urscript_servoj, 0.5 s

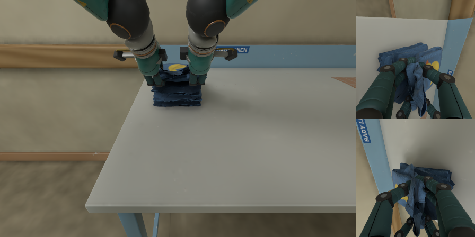R joints 107 25 -121 74 -126 42 105, 671 -52 889, 72 -2 -70, -70 0 -72, 4, tips 0 -13 147, 12 7 148, -12 9 148. L joints 106 29 -122 76 -132 32 101, 675 57 884, 71 -11 -70, 69 -10 71, 3, tips 0 12 147, 12 -7 148, -12 -8 148. Torso joints 482. Base. Head 0 34. Camera 197 0 1056, 83 0 -56, 0 -100 0
servoj([1.8618, 0.4364, -2.1147, 1.2926, -2.2063, 0.7354, 1.8274]) # right
rq_move(248) # right
set_thumb([0.000, -0.013, 0.147]) # right
set_index([0.012, 0.007, 0.148]) # right
set_middle([-0.012, 0.009, 0.148]) # right
servoj([1.8463, 0.5056, -2.1369, 1.3185, -2.2951, 0.5619, 1.7642]) # left
rq_move(250) # left
set_thumb([0.000, 0.012, 0.147]) # left
set_index([0.012, -0.007, 0.148]) # left
set_middle([-0.012, -0.008, 0.148]) # left
set_torso([0.482])
set_base([0.000, 0.000, 0.0000])
set_head([0.0009, 0.5990])

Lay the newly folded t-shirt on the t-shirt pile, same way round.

servoj([1.8682, 0.4469, -2.1113, 1.3253, -2.2202, 0.7502, 1.8459]) # right
rq_move(255) # right
set_thumb([0.000, -0.009, 0.145]) # right
set_index([0.012, 0.007, 0.146]) # right
set_middle([-0.012, 0.007, 0.146]) # right
servoj([1.8595, 0.5113, -2.1483, 1.3525, -2.3157, 0.5716, 1.8008]) # left
rq_move(255) # left
set_thumb([0.000, 0.008, 0.145]) # left
set_index([0.012, -0.007, 0.146]) # left
set_middle([-0.012, -0.007, 0.146]) # left
set_head([0.0009, 0.5970])
